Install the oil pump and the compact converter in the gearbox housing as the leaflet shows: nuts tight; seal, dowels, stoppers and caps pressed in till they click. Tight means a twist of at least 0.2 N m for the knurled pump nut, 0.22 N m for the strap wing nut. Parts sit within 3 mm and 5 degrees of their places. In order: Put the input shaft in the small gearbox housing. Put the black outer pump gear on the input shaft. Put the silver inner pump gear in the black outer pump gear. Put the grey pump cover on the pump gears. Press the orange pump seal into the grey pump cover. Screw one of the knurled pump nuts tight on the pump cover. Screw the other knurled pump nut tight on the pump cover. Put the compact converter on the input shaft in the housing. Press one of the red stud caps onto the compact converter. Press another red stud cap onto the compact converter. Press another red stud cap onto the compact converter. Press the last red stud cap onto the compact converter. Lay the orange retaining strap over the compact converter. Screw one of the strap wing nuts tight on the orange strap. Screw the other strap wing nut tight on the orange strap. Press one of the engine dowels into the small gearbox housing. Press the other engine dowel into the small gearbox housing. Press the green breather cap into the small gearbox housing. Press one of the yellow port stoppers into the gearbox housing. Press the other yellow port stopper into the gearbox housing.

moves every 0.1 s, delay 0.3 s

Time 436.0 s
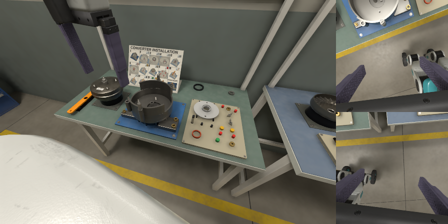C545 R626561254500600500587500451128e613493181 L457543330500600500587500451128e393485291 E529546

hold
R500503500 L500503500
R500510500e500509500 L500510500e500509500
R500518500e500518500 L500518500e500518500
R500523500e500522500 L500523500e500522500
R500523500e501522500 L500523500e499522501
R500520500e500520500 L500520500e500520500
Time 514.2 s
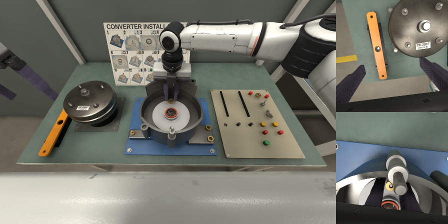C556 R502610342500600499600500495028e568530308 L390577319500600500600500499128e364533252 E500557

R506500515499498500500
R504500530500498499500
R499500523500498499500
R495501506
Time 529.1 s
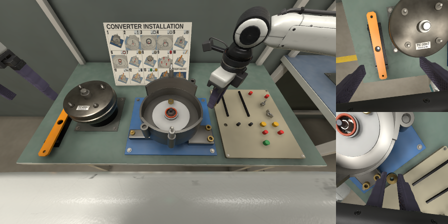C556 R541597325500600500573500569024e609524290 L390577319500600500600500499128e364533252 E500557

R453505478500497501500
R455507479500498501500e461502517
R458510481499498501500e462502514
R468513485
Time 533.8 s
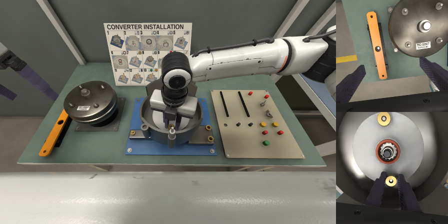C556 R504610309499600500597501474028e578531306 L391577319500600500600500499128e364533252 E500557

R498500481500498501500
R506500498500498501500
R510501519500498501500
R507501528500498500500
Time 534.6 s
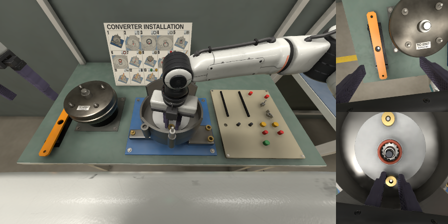C556 R503610309499600500598501481028e579532306 L391577319500600500600500499128e364533252 E500557

R500500480500498501500e502496500
R506500499500498501500
R508500520500498501500
R505500529500498500500
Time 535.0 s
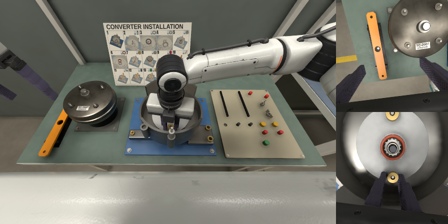C556 R501610304501600500599499484028e575531307 L390577319500600500600500499128e364533252 E500557

R499500519500498499500
R493500500500498499500
R492500480500498500500
R495500471500498501500
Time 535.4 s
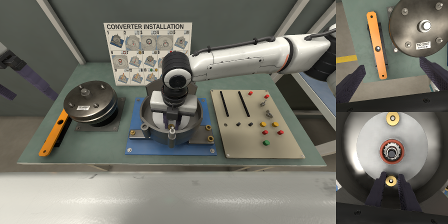C556 R503610309499600499599501487028e578531306 L391577319500600500600500499128e364533252 E500557

R501500480500498501500
R506500499500498501500
R507500520500498500500
R503500528500498499500
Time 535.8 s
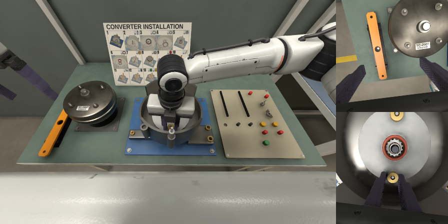C556 R502610304500600500600500490028e576531307 L390577319500600500600500499128e364533252 E500557

R497500519500498499500
R493500501500498500500
R494500479500498500500e494496502
R497500470500498500500
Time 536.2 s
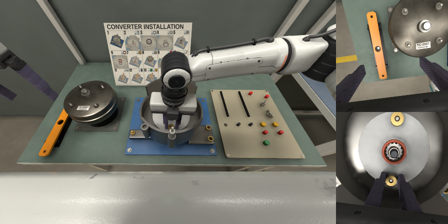C556 R503610309500600500600500494028e578531306 L391577319500600500600500499128e364533252 E500557

R502500481500498501500
R506500499500498501500
R506500520500498500500
R501500529500498499500
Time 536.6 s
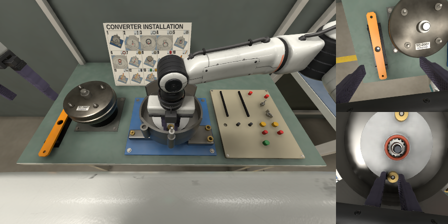C556 R502610304501600500600499497028e575531307 L390577319500600500600500499128e364533252 E500557

R496500519500498499500
R493500500
R495500479500498500500
R499500470
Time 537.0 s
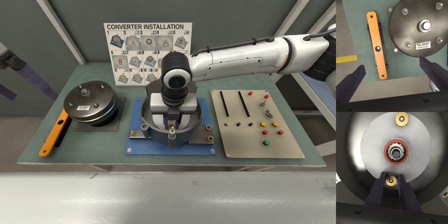C556 R503610309499600499600501501028e578531306 L391577319500600500600500499128e364533252 E500557

R504500481500498501500
R506500500500498500500
R504500521500498500500
R500500529500498500500e499496501
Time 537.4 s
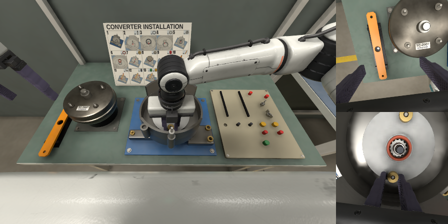C556 R502610304500600500600500503028e576531307 L390577319500600500600500499128e364533252 E500557

R495500518500498500500
R493500500
R496500479500498500500
R501500470500497500500
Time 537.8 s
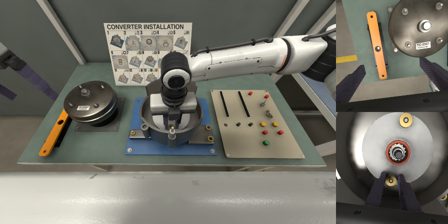C556 R503610309500600499600501507028e577531306 L391577319500600500600500499128e364533252 E500557

R505500481500498501500
R506500500499498501500
R503500521499498500500
R498500529500498500500
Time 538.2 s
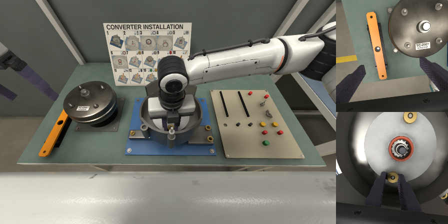C556 R502611304501600500599499511028e576531307 L390577319500600500600500499128e364533252 E500557

R494500518
R493500499501498499500
R498500479
R503500471500498501500
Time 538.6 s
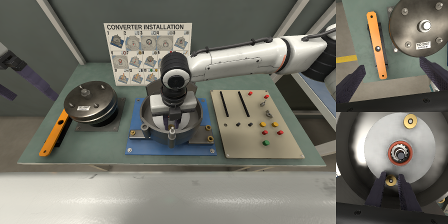C556 R503611309499600499599501514028e577531307 L391577319500600500600500499128e364534252 E500557

R506500482499498501500e509497499
R506500500499498500500
R501500521500498500500
R496500529500498500500
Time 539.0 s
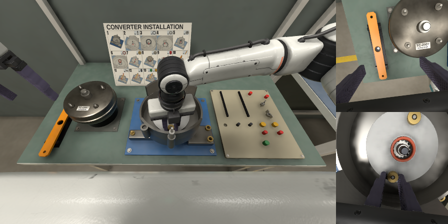C556 R502611304500600500599500517028e576532307 L390577319500600500600500499128e364533252 E500557

R493500519500498500500
R493500501500498500500
R499500479500498500500
R505500470500498501500
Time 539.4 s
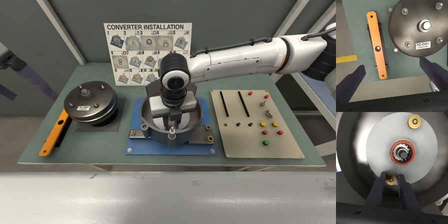C556 R502611309500600500598500521028e577531307 L391577319500600500600500499128e364534252 E500557

R508500481499498501500
R506500499498498501500
R500500521499498500500
R494500528e492498502
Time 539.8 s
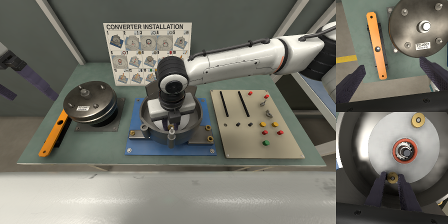C556 R502611304500600501597499524028e576531307 L390577319500600500600500499128e364533252 E500557

R491500519501499499500e489497503
R492500506e490498502
R495500499501499500500
hold
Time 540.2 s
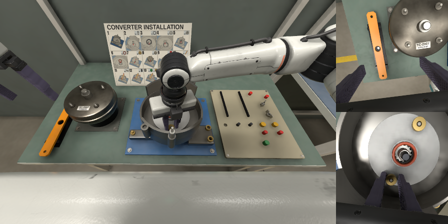C556 R502611309499600498596501527028e577531307 L391577319500600500600500499128e364534252 E500557

R497500499
hold
R499500493
R504500479500499501500
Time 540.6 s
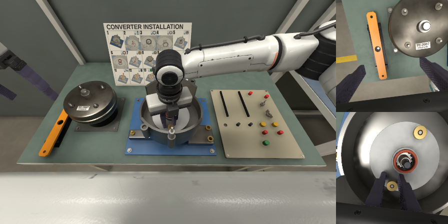C556 R500611310500600499596500528028e574531307 L390577319500600500600500499128e364533252 E500557

R506500471499498501500
R504500485499498501500
R501500499499498501500
R498500507499498500500
